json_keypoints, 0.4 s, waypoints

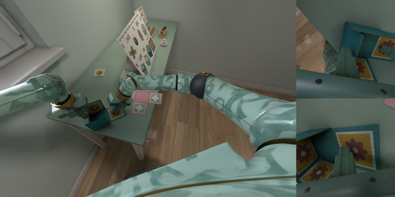R 476 63 815, -7 58 -81, 11 -80 -58, 0. L 457 182 876, 1 -8 -100, 15 -99 8, 0. Base. Head -18 54. Camera 143 -23 1340, 55 -18 -81, -31 -95 0
{"right": {"points": [484.3, -6.1, 912.6, 474.7, 71.5, 821.1, 476.9, 55.4, 809.4]}, "left": {"points": [455.9, 191.5, 995.1, 458.3, 171.8, 876.3, 455.4, 191.5, 874.7]}, "base": [0.0, 0.0, 0.000], "head": [-0.319, 0.950]}

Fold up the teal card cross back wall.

{"right": {"points": [484.6, -5.5, 906.8, 475.0, 71.4, 814.7, 477.2, 55.2, 803.1]}, "left": {"points": [463.3, 148.1, 951.5, 464.4, 137.5, 831.5, 461.4, 157.3, 831.4]}, "base": [-0.1, 0.2, 0.000]}
